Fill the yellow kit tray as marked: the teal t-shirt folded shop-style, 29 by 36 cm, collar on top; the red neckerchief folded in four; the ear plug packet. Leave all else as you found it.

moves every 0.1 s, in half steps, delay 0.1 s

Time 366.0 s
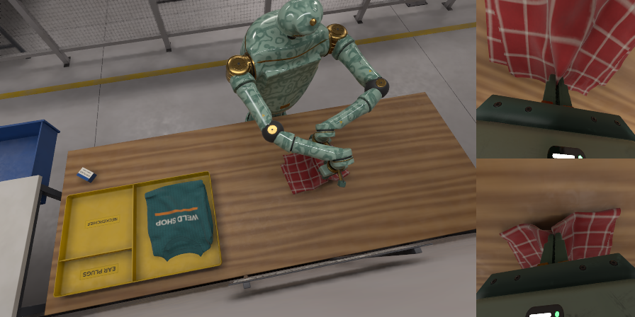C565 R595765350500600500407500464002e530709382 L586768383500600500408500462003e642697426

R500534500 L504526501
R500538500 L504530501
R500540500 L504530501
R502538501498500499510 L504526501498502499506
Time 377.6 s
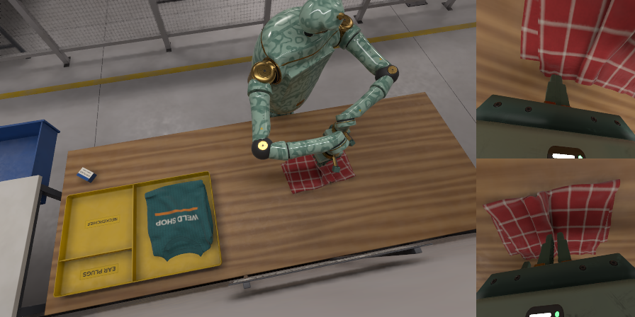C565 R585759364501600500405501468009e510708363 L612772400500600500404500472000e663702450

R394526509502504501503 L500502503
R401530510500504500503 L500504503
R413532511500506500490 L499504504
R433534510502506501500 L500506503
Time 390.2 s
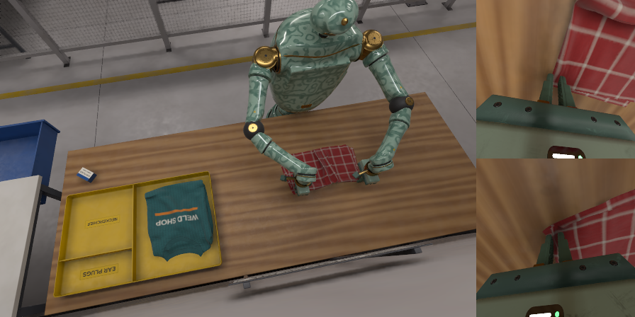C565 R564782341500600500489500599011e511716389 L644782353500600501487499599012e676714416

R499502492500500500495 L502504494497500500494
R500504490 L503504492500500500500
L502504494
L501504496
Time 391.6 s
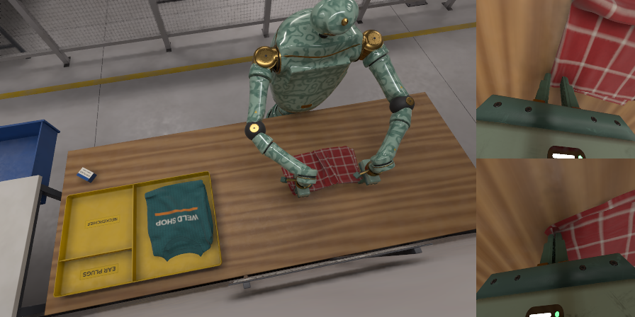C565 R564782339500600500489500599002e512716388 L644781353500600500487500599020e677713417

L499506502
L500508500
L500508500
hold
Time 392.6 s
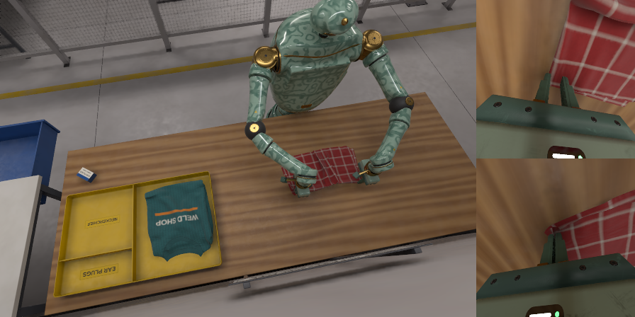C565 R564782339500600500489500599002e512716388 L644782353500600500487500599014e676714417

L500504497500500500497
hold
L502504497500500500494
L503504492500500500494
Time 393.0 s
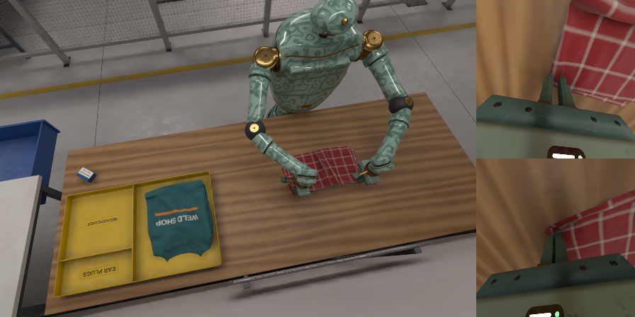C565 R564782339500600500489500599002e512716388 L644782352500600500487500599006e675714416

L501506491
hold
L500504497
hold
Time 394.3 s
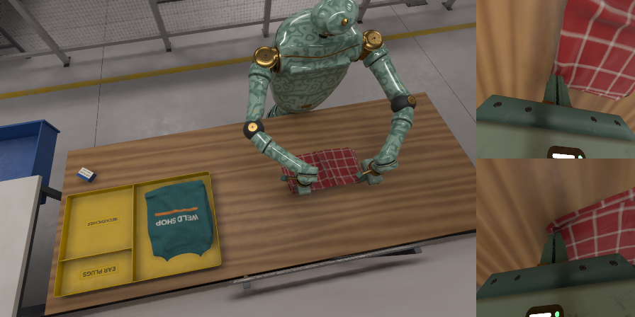C565 R563774339500600500488500599002e510713388 L645775352500600500486500599002e677711416

R491454509500492500500 L504452518500494500500
R492450511500492500500 L503450522500496500500
R492450514 L502450524
R491450519502498501500 L500450527502498501500
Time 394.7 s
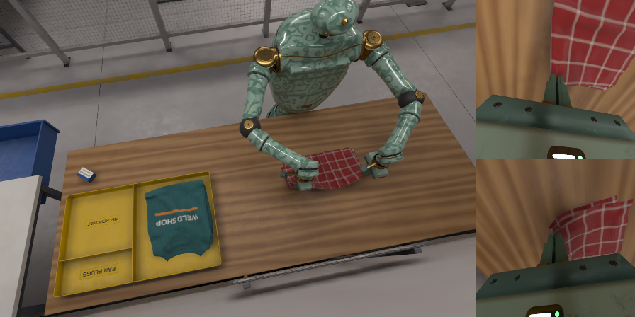C565 R561764341500600499483501599002e505707387 L646764356500600499483501599002e684705418

R491450526 L498450530
R491448533 L496448536
R491448540 L496446539
R490450545 L497450542501500498500
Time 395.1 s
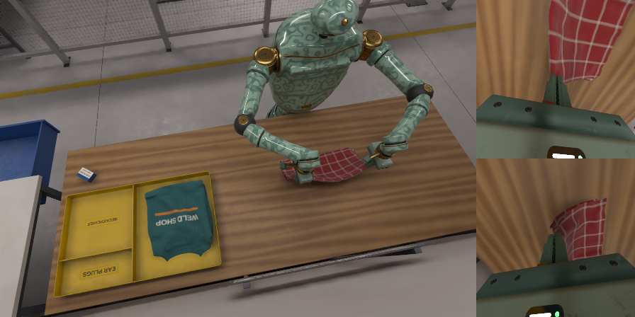C565 R559753347500600500482500598002e499701388 L645752363500600499482501598002e690699421

R490452545 L495454544
R489454546 L493456544
R490458547 L491456546
R489462549 L493458550
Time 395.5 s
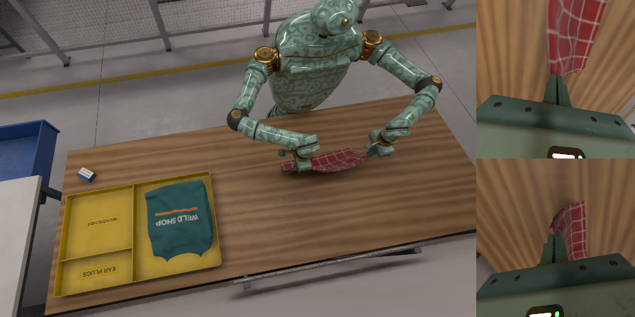C565 R557742357500600499482501598002e493694389 L644742373500600499482501598002e695692425

R489462552 L492462551
R491462553 L491464553
R491466553 L491466553
R489468552 L492468551
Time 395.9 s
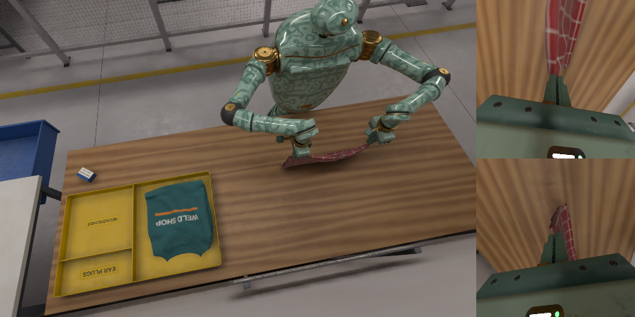C565 R555734368500600499482501598002e487688392 L642734384500600499482501598002e699685429

R491470550 L492470549
R492474549502500501500 L492472549
R491476546 L491476546
R491476543 L493478544
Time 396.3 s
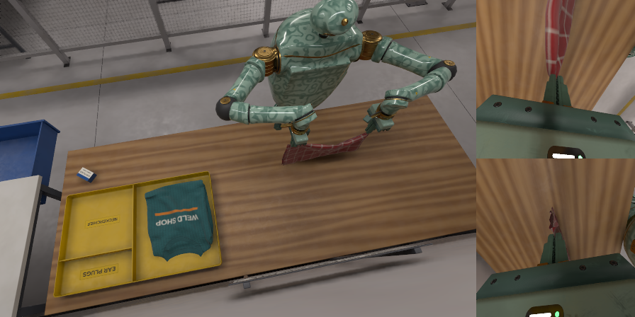C565 R553728379500600499482501598002e483683394 L640728394500600499482501598002e702680433

R492478541 L493478540
R494484532 L494484532
R496490522 L496490522
R499496512 L499496512
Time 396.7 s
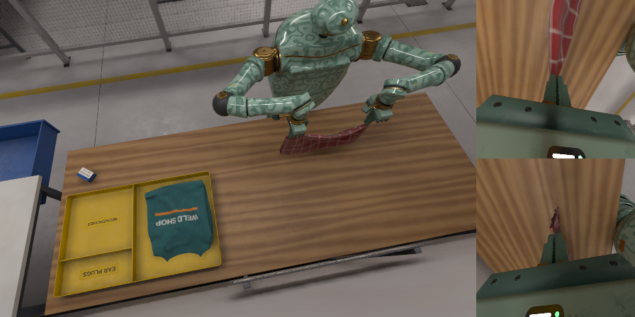C565 R552725386500600500482501598002e481679396 L639725401500600499482501598002e703677435

L500498503
hold
hold
hold
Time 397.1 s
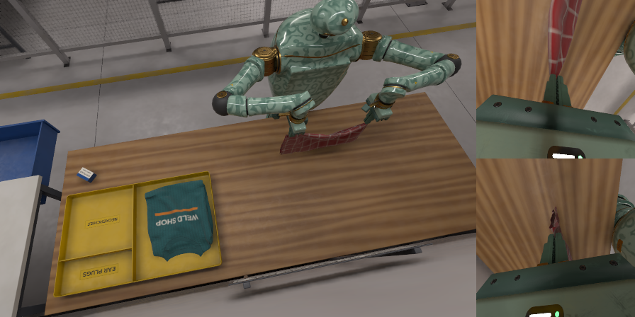C565 R552725386500600500482500598002e481679396 L639725402500600500482500598002e703677435

hold
hold
hold
R498506506 L498506506
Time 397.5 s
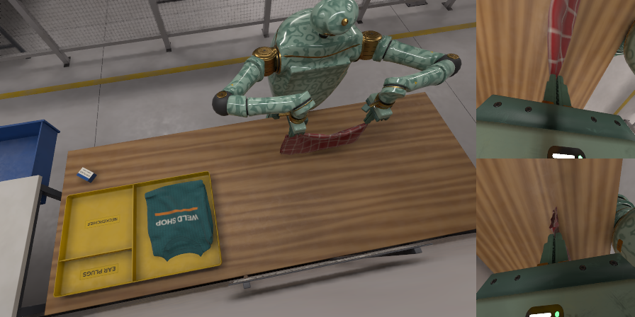C565 R552725386500600500482500598002e481679396 L639725402500600500482500598002e703677435

R498514513 L496514512
R498520513 L498520513
R497524510 L499522512
R499524504 L500524507
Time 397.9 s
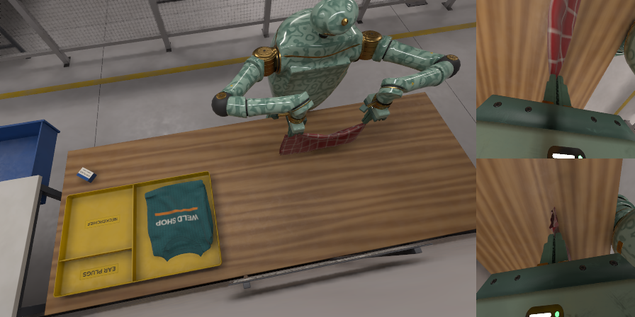C565 R551729388500600500482500598002e480682396 L639729404500600500482500598002e704679436

R500524500 L500526500
R501522496 L500524493
R501520488 L502518487
R504516478 L503516480
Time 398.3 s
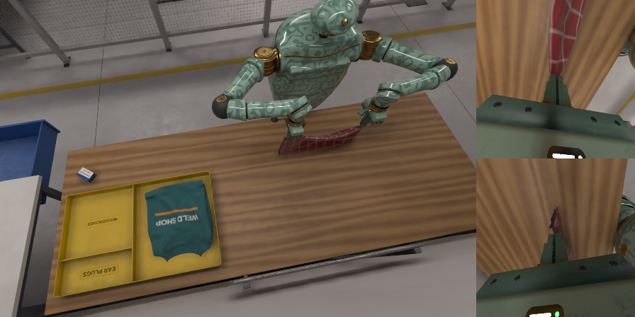C565 R552734387500600500482500598002e480685396 L639734402500600500482500598002e704683435

R507514470 L504514471
R506514468 L508514466
R507516463 L507516463
R508520461 L505520462
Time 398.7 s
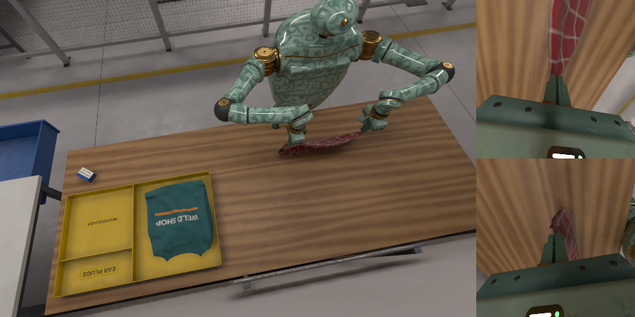C565 R553738380500600500482500598002e483688394 L640738395500600500482500598002e702686433

R507526460 L505526462
R507530460 L508530459
R508530459 L508532459
R508532459501500498500 L507532460502500501500
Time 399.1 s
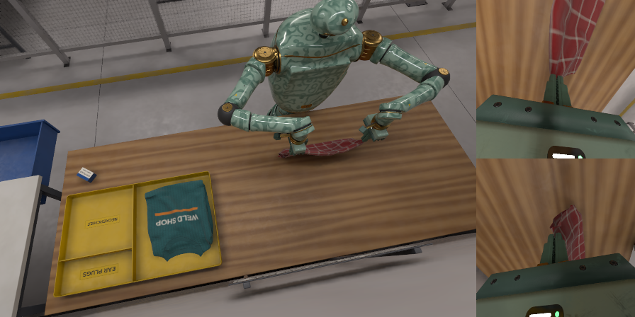C565 R555744370500600500482499598002e486693392 L642745386500600500482500598002e700691430

R508534459503500500500 L507532460504500501500
R508534461504500501500 L505534459504500501500
R508536461506500502500 L507538460506500502500
R508538461507500500500 L505538462506500502500
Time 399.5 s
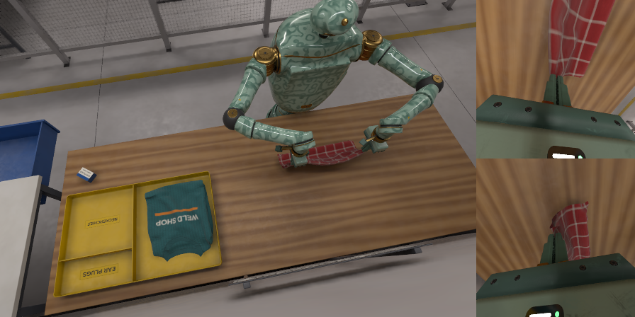C565 R556753362499600505482495598002e492698390 L643753377499600505482495598002e695696426

R508536461504500501500 L505538462504500501500
R507536463504500501500 L507536463504500501500
R507536463504500501500 L506536465504500501500
R507538463504500501500 L504538464506500502500
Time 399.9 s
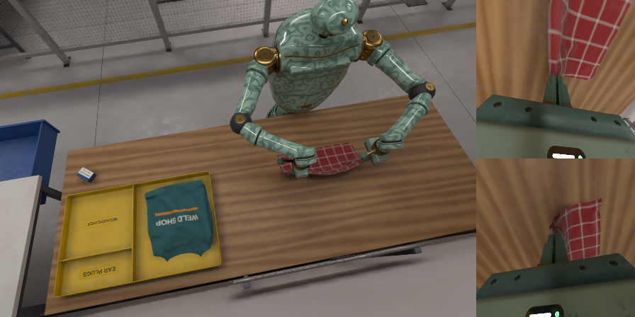C565 R558761353498599510482490598002e499703388 L645761369498599510483490598002e689701421

R507538463504500501500 L505538462506500502500
R506536465504500501500 L506536465504500501500
R506534468504500501500 L506534468504500501500
R506532472504500501500 L504532471504500501500
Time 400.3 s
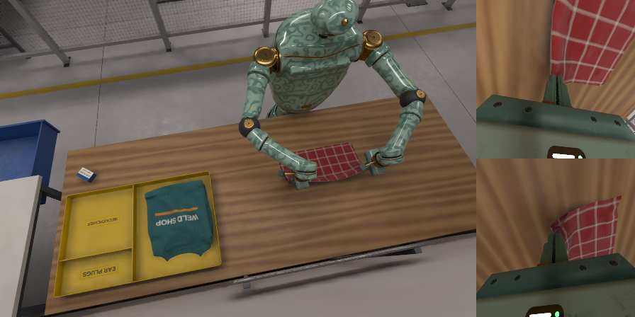C565 R559770345497599515482485597002e508708386 L646770361497599515483484597002e681706417

R506528472504500501500 L504528474504500501500
R505524476504500501500 L504526478
R505524479 L503524480503500500500
R504522481500500500500 L503520480
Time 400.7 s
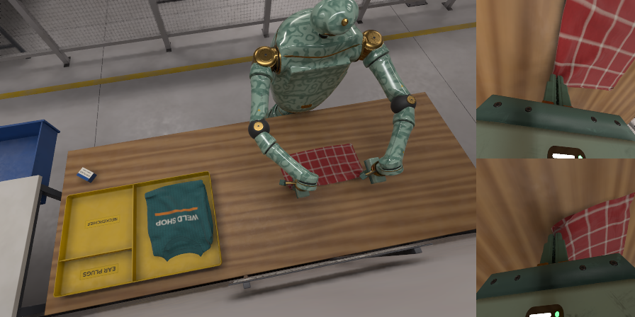C565 R560776340497598519483481597002e518711386 L647776356497598519483481597002e671709413

R503518482502500501500 L501518481502500501500
R504512488 L501514488
R503508492500500500500 L502510494
hold
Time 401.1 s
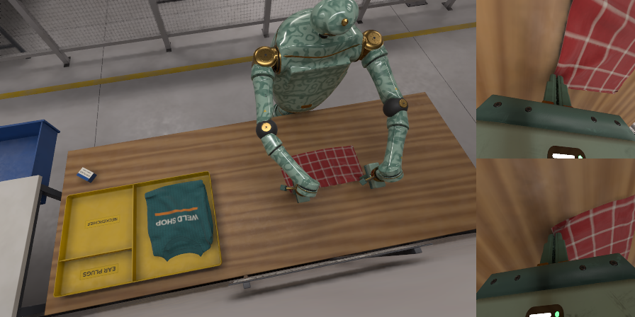C565 R561780337496598521483479596002e525711386 L648780353496598520483479596002e665711411

hold
L500498500
hold
R499498502500500500515 L500498500501500498516
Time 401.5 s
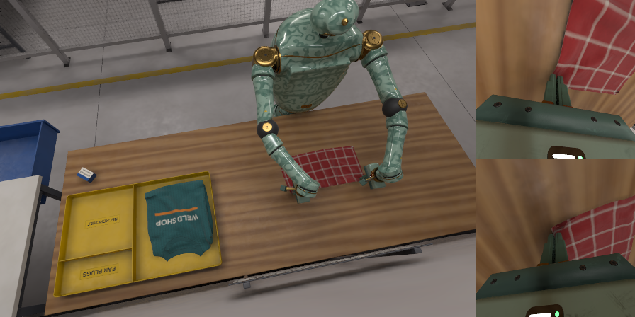C565 R561780337496598520483479596002e525711386 L648780353496598520483480596002e665711411

hold
R500494500497500500517 L499494502497500500513
R500478500496500499500 L499478502493498500500
R502464501494498498500 L502466501491498499504
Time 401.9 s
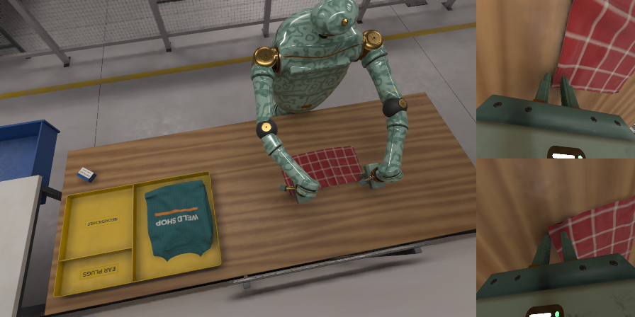C565 R561778337496598519482481597021e523711386 L648778352497598518482482597021e667710412

R502466501492492497500 L500466503494492498500
R503474502492482497500 L495474506495482496504
R508480503492474497500 L489478512495472496500
R512482507495468496503 L485482521495468496503
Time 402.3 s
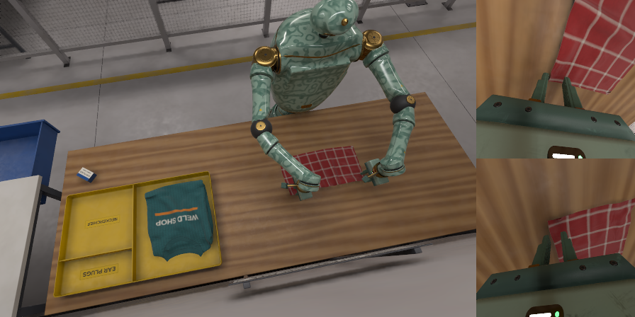C565 R562772337497599512470487595021e518709385 L647772354497599513470487594029e674707414

R520482510495466496500 L479482529495468496500
R526484512494468495500 L474484533495468496504
R529486511492468497500 L470486538495466496500
R531488512494466498500 L467488542497466498503
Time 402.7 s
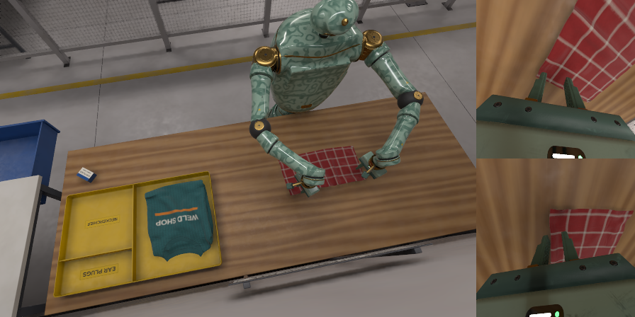C565 R567768339497600507447493584024e517709385 L641768360498600507447493584036e681705417

R535488513495466496500 L464488543497466498500
R537490514495466496503 L462490542495466496504
R535494513494468495500 L462492539495468496500
R536496512494468495500 L463496537497468498504
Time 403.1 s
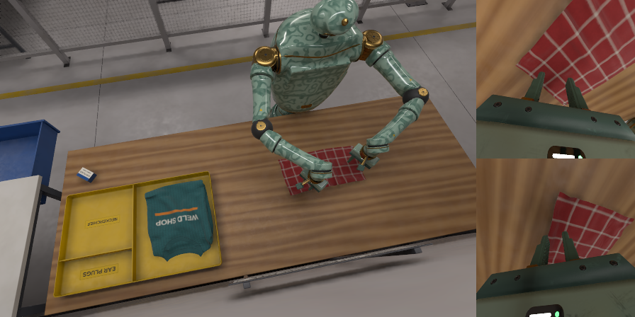C565 R575766341499600502427497568027e520709386 L633766369499600502427498568043e685702418

R535496510495466496500 L465496531497466498500
R533498512497466498500 L464498528498466499503
R533498512498468499500 L464500526500466500500
R535498510500468500500 L461500523500466500504
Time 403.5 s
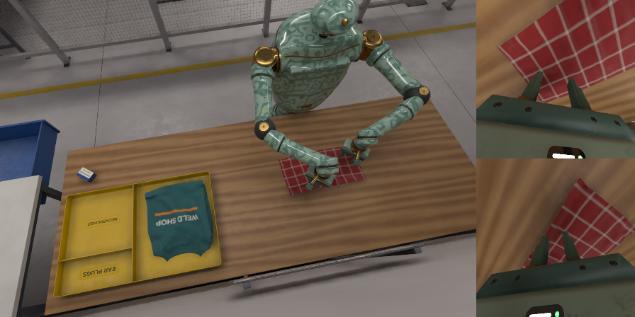C565 R583766344500600500412500547027e524711386 L625766375500600500412500547050e683700417

R535498510500466500500 L459500522500466500500
R536500512498466499500 L457500521500466500504
R536500512497466500500 L456500520500466500500
R536502512499466502500 L454500519502466501503
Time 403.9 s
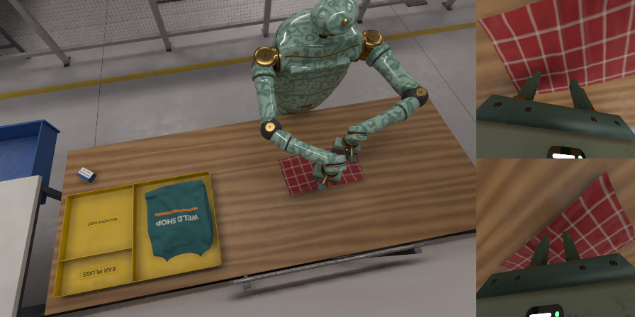C565 R591766346500600500403500522027e531711386 L615766380500600499403501522058e678698414

R539502511500466500500 L453500520502466501500
R541502512500466500500 L451502519500466500504
R541502512498468499500 L449504515500468500500
R539504511498468499503 L451504513500468500500
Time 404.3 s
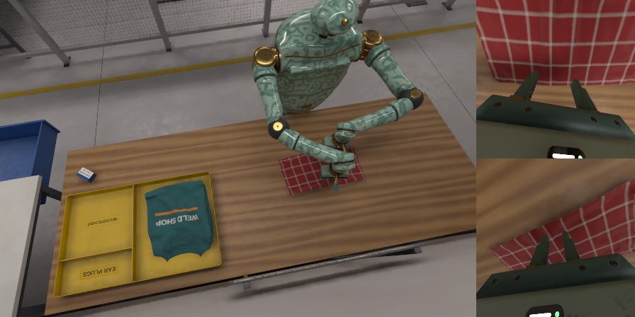C565 R599767348500600500400500497027e539712388 L605767383500600500400500497065e670696410

R531504508500474500500 L460502511500474500500
R521502505500484500500 L472502507500482500500
R512500504498492499500 L486502505
L496500502
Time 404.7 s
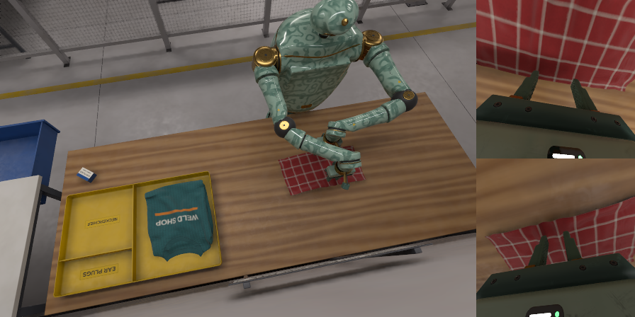C565 R605768349500600500402500482030e544712389 L598768385500600500402500482065e664695408

R499498502500500500500
hold
R500502500 L499500502
R498514499 L496506505
R498528499500500500503 L495516511
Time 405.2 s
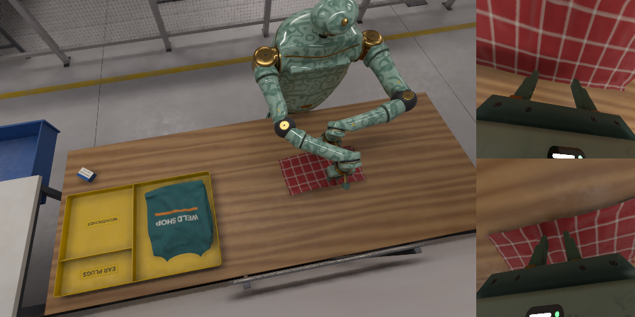C565 R604769349500600500402500482030e544712389 L598769385500600500402500483065e664696408

R500538497 L493522512
R500540497 L496524509
R498534499 L498522506
R500526500 L499518504
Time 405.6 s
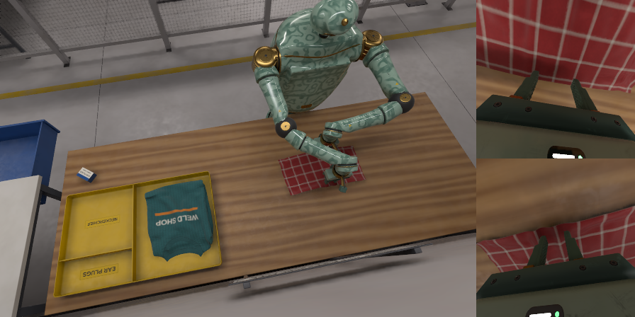C565 R604778349500600500402500482033e546716391 L597774387500600500402500483065e663699408

R499522502 L500514500
R499516502 L500510500
R500512500 L500508500
R500510500 L500506500
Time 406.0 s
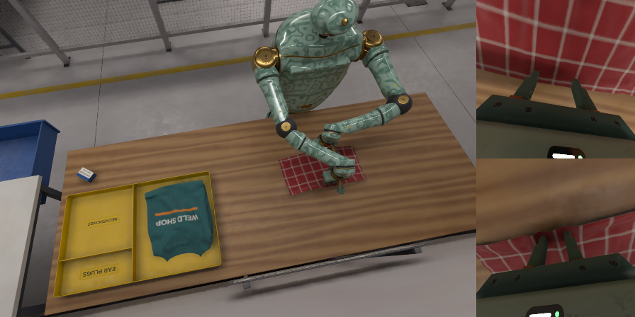C565 R604782349500600500402500482033e547718392 L597776387500600500401500483065e663701408

R500506500
hold
L500500500
hold
hold
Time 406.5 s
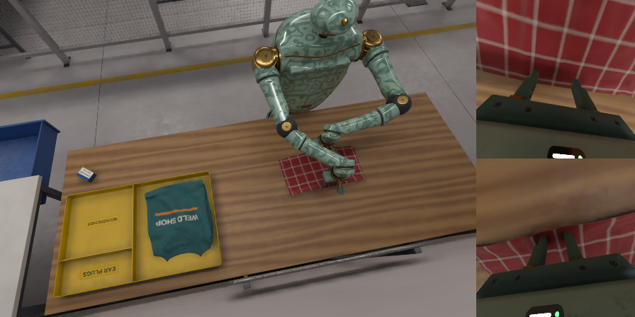C565 R604782349500600500402500482033e547718392 L597777387500600500401500483065e663701408

hold
R499502502500500500495
hold
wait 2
R502502501500500500497
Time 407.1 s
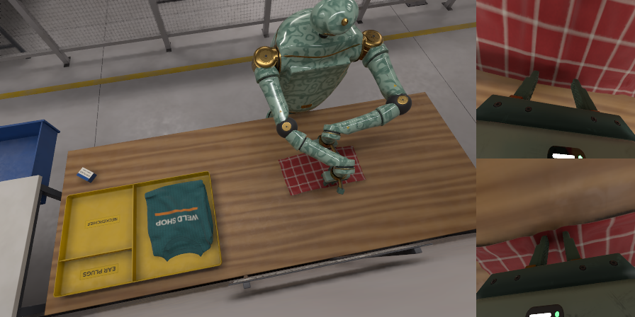C565 R604782349500600500402500482028e547718392 L597777387500600500401500483065e663701408

R502502501500500500508
hold
hold
R499502502500500497497
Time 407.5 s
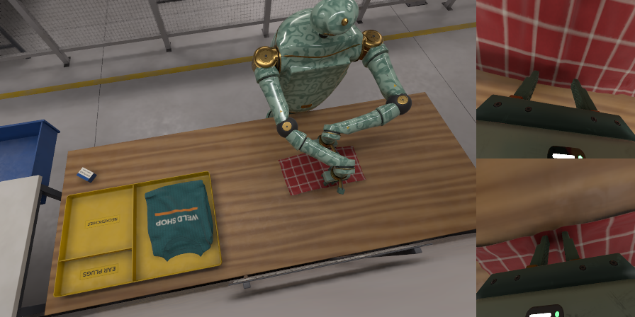C565 R604782349499600500402500482027e548718392 L597777387500600500401500483065e663701408

hold
R499502502500500500500
L500500503
R500502500500500500497
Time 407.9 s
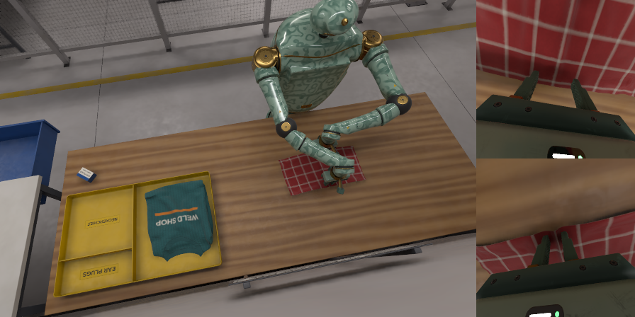C565 R604782349500600500402500482024e547718392 L597777387500600500401500483065e663701408

hold
hold
hold
R499502502500502500497
hold
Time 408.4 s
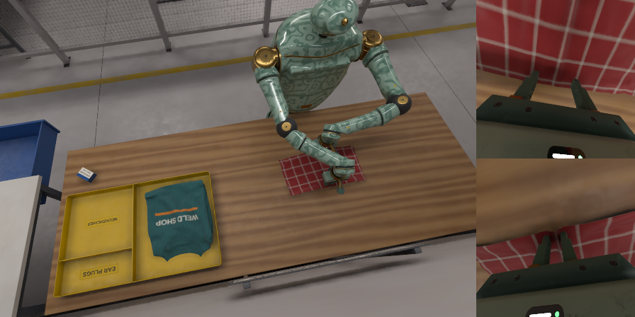C565 R604782349500600500402500482018e547718392 L597777387500600500401500483065e663701408

hold
hold
R499502502500500500496
hold
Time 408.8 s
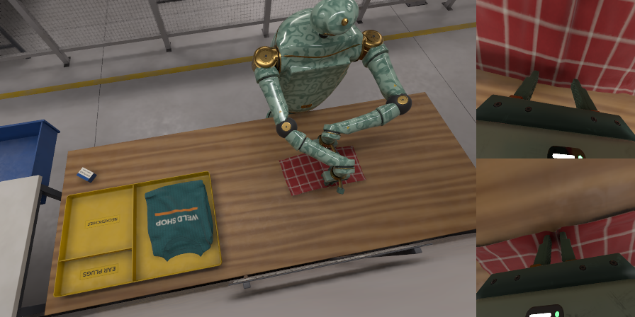C565 R604782349500600500402500483014e547718392 L597777387500600500401500483065e663701408

hold
hold
R499502502501500498497
hold
hold
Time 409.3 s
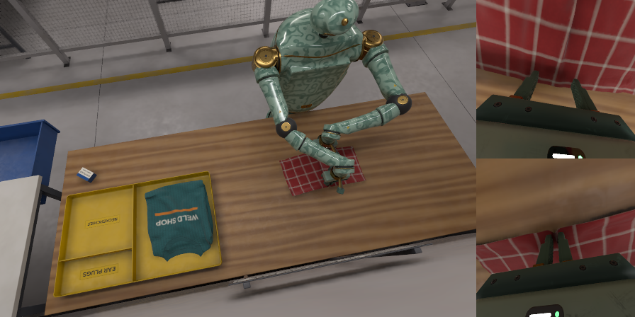C565 R604782349501600500402501482011e547718392 L597777387500600500401500483065e663701408

hold
R500502500502500501494
R500502500502500501494
R499502502
hold
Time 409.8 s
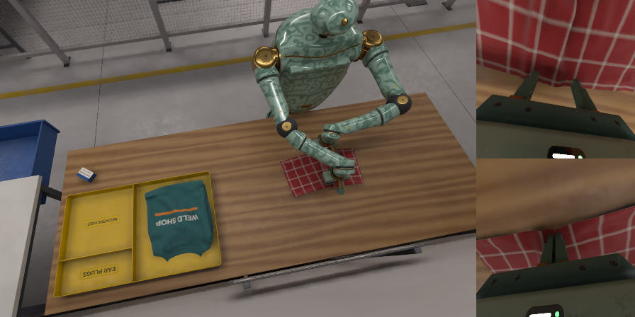C565 R604782349500600501402500482002e547718392 L597777387500600500401500483065e663701408

hold
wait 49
R499498502
R499492502
R500484500
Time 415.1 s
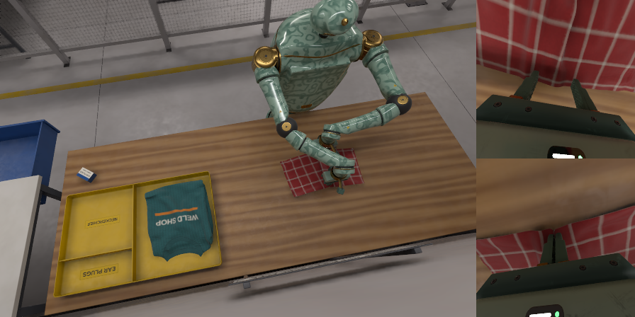C565 R604782349500600501402500482002e547718392 L597777387500600500401500483065e663701408

R500480500
R499478502
R499480502
R500484503
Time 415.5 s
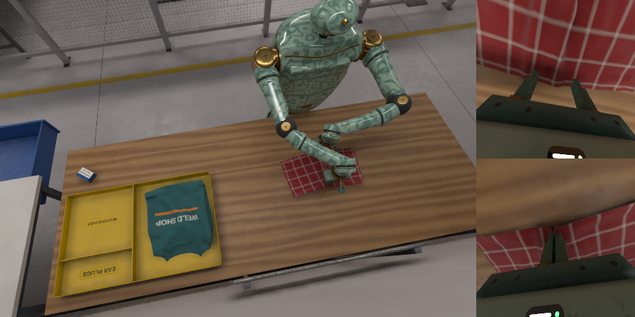C565 R604778349500600500402500482002e546716391 L597777387500600500401500483065e663701408

R500488503
hold
R500498500
hold
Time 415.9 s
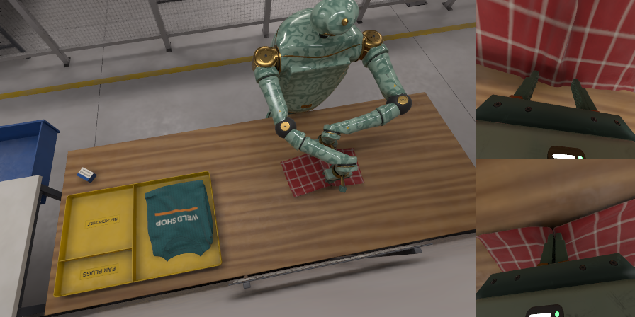C565 R604776349500600500402500482002e546716391 L597777387500600500401500483065e663701408

hold
L500504500
L500512500
L502516501
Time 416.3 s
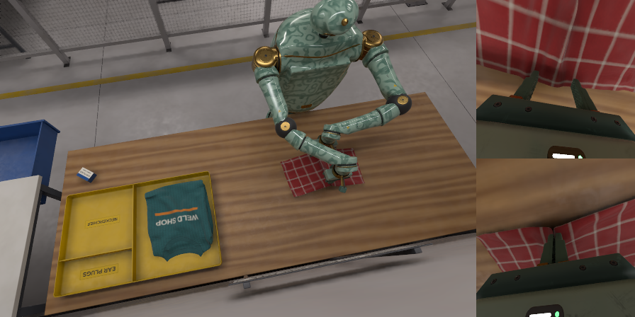C565 R604776349500600501402500482002e546716391 L597778387500600500401500483065e663702408

L502516501
L500514500
L499510502
L499506502
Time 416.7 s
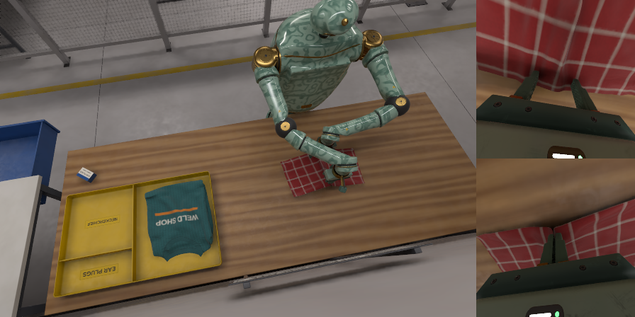C565 R604776349500600501402500482002e546716391 L597781387500600500401500483065e663704409

hold
L499504502
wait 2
L500504503500498500490
L500504503500498500490
